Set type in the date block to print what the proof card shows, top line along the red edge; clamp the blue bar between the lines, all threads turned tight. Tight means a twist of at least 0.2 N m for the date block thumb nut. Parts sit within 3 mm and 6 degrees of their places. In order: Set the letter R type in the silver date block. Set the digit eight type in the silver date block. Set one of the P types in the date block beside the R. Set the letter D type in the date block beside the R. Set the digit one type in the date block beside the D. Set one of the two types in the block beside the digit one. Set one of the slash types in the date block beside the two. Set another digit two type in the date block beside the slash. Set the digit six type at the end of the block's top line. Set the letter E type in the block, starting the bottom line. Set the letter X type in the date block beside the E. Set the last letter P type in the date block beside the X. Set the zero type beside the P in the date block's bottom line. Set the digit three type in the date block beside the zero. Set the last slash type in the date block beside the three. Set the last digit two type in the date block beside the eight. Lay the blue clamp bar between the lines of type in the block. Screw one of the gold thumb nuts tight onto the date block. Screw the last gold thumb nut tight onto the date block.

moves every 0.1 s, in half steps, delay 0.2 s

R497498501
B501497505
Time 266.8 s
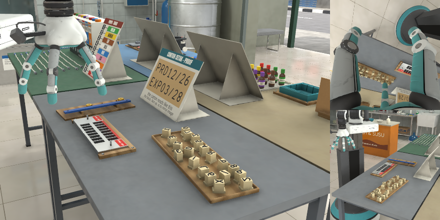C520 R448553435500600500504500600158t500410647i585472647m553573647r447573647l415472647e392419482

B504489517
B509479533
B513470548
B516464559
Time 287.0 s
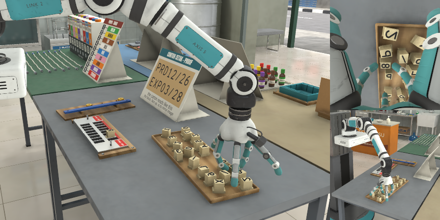C520 R553622470500600500414500551158t500381627i612464629m515520647r431595630l477492646e466506475

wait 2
Rm498498500l502501500
Rl502501500
Rm498498500l502501500
Rl502501500
Rm499498500l502501500
Rm499498500l502501500
Rm499498500l502501500
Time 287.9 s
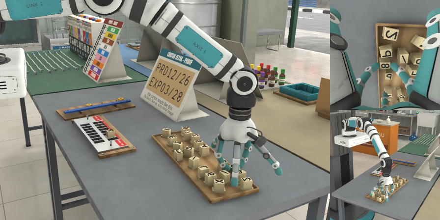C520 R553622470500600500414500551156t500381627i612464629m513518647r431595630l479493646e466506475

Rm498498500l502501500
Rl502501500
hold
Rm498499500l503500500
R497496501
R497484501
R498470499
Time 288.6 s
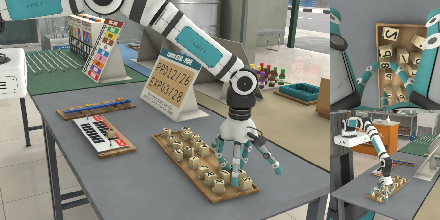C520 R553622470500600500414500551155t500381627i612464629m513517648r431595630l481493648e466505475

R497452501
R491442503
R470448519
R445464538
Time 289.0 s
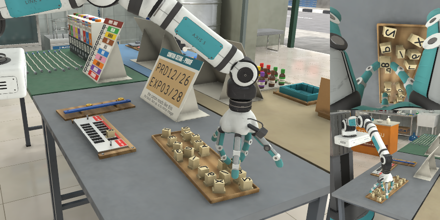C520 R552613471500600500414500551155t500381627i612464629m512517648r431595630l481493648e464498476

R423476556
R406486567500498500500
R398494571
R397496573
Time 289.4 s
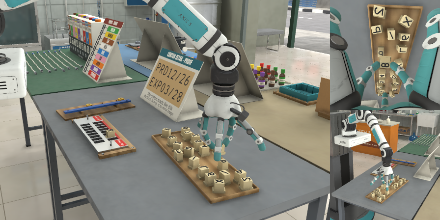C520 R537607482500600500413500550155t500381627i612464629m512517648r431595630l481493648e457481481

R397498573
R398498571500498500500
R398498571
R398498571500498500500
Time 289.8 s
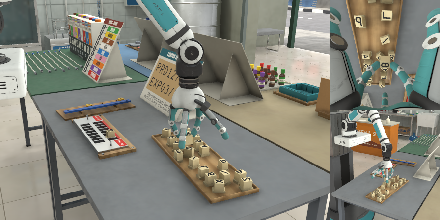C520 R515607498501600500413501549155t500381627i612464629m512517648r431595630l481493648e448468489

R398498571
R397498570502498501500
R397498570501496503500
R399498570
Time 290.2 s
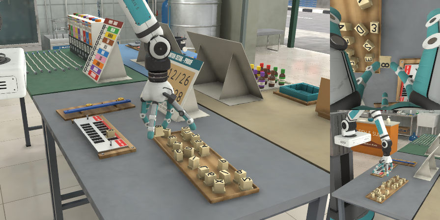C520 R492607514502600499412502548155t500381627i612464629m512517648r431595630l481493648e438459498

R401498571500498500500
R398500571
R397498570502498501500
R399498570
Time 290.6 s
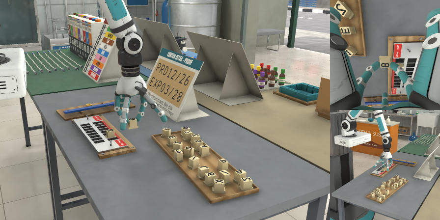C520 R470607529502600498412502547155t500381627i612464629m512517648r431595630l481493648e428454507

R399498570502498501500
R399498570
R402500569502498501500
R407504565
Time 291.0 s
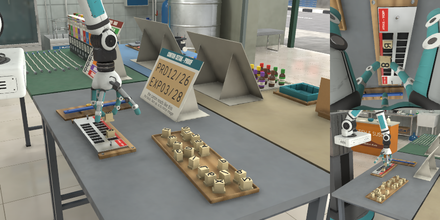C520 R445607547502600499411502545155t500381627i612464629m512517648r431595630l481493648e417452517

R421508555
R437512542
R460514526
R481514514
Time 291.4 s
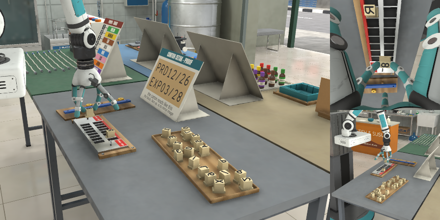C520 R431609557502600499411502545155t500381627i612464629m512517648r431595630l481493648e408452525

R495508504500498500500
hold
R499498497502500501500
hold
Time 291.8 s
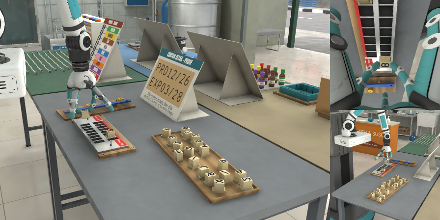C520 R428611559502600498410502544155t500381627i612464629m512517648r431595630l481493648e408454528

hold
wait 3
R501500496
hold
R499498497
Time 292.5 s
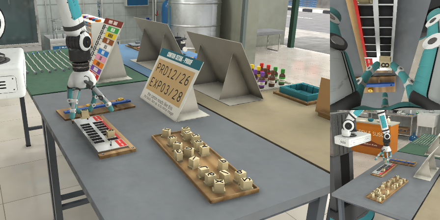C520 R428611559501600499410502544155t500381627i612464629m512517648r431595630l481493648e408454528

hold
hold
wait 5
R498512499497494501500
R497524501497488501500
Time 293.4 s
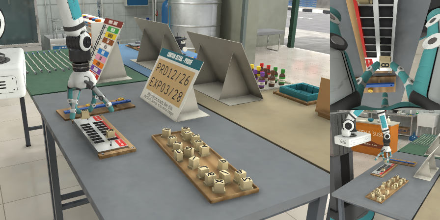C520 R428611559501600499410502544155t500381627i612464629m512517648r431595630l481493648e408454528

R497526501499492502500
R498520499
R498514499
R498510499
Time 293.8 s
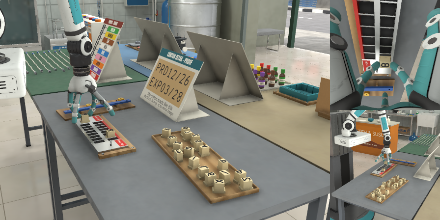C520 R428617560500600497408501539155t500381627i612464629m512517648r431595630l481493648e411458532

R499508497
R499508497
R499506497
R499506497
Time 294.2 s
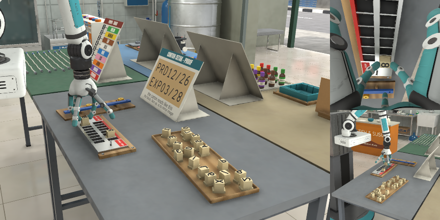C520 R428619560500600498408501540155t500381627i612464629m512517648r431595630l481493648e412460533

R499504497
hold
R498498499
hold
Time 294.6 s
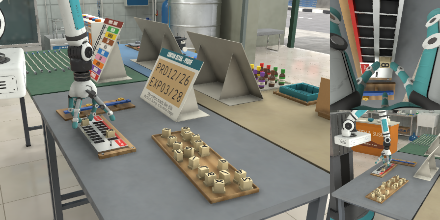C520 R428620560500600498408501540155t500381627i612464629m512517648r431595630l481493648e412461534

Rm502502500l498499500
hold
Rl498499500
Rm501502500l498500500
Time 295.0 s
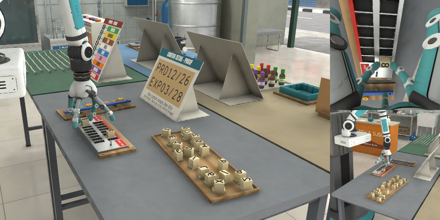C520 R428620560500600498408501540156t500381627i612464629m513519648r431595630l480492648e412461534

Rm501502500l497500500
Rm501502500
Rm502502500l497500500
hold
Rl497500500
hold
Rm500501499
Rl499500499
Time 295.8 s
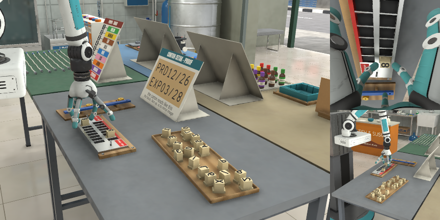C520 R428620560500600498408501540158t500381627i612464629m516522647r431595630l474492648e412461534

Rm500500499
R499496497m500499499l500500499
R499484497
R503470495
R520462482500502500500
R542464466500508500500
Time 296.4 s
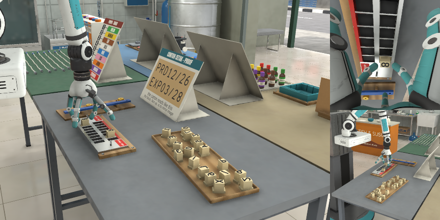C520 R428618560501600498408501540158t500381627i612464629m516521647r431595630l475492647e411458532

R572474447500516500500
R594484433500524500500
R603492427500532500500
R604496426500540500500
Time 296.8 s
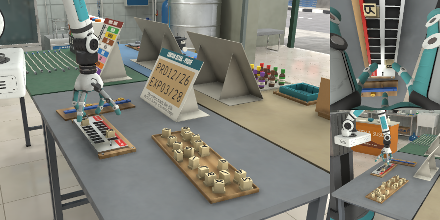C520 R440612551500600498412501547158t500381627i612464629m516521646r431595630l475492647e417455522

R602500424499546497500
R604500426499548497500
R604498426498550499500
R605498424500552500500
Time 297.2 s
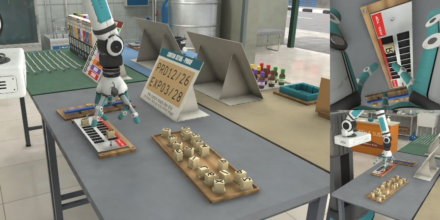C520 R463611535499600499431501572158t500381627i612464629m516521646r431595630l475492647e429457511

R603500423501550498500
R604500426499550497500
R604498426498550499500
R604498426498550499500
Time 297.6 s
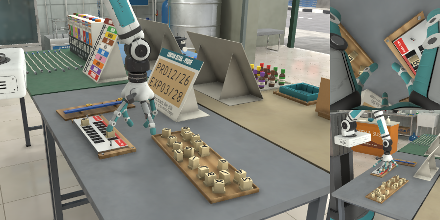C520 R489611517499600500467500594158t500381627i612464629m516521646r431595630l475492647e440461501

R602498424499550497500
R601498426499550497500
R603498427499550497500
R603500427498548499500
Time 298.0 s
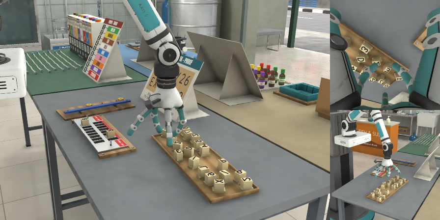C520 R509611503499600500500500600158t500381627i612464629m516521646r431595630l475492647e449469491

R600502428498546499500
R595504432499542497500
R581506441499534497500
R562510455501526498500
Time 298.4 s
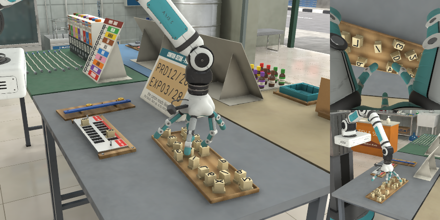C520 R532612488499600500536501593158t500381627i612464629m516521646r431595630l475492647e458482483

R538514473501518498500
R517516485499510497500
R506508495
R501502498498502499500
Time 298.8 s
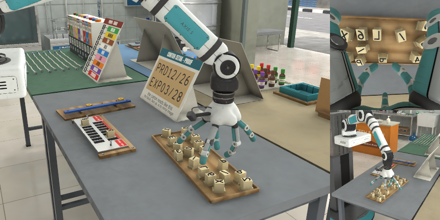C520 R544615479499600501552500585158t500381627i612464629m516521646r431595630l475492647e462491480

hold
R497498501
hold
hold
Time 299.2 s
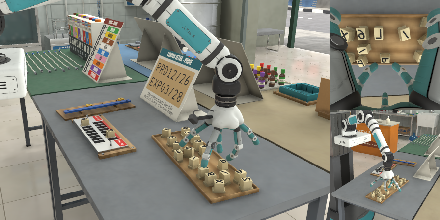C520 R544616479500600500553500585158t500381627i612464629m516521646r431595630l475492647e462492480

hold
hold
hold
R497496501
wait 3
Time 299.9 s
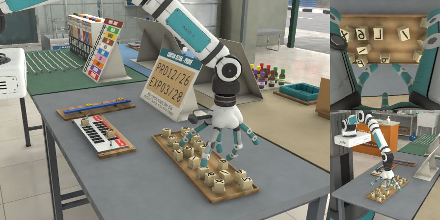C520 R544615479500600500553500585158t500381627i612464629m516521646r431595630l475492647e462492480

R497516501
R497532501
R499532502
R500520500
R498508499
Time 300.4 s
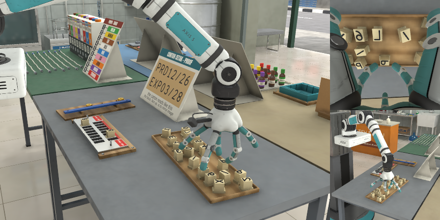C520 R544620479500600500553500585158t500381627i612464629m516521646r431595630l475492647e464495480

hold
hold
hold
Rm498498500l502500500
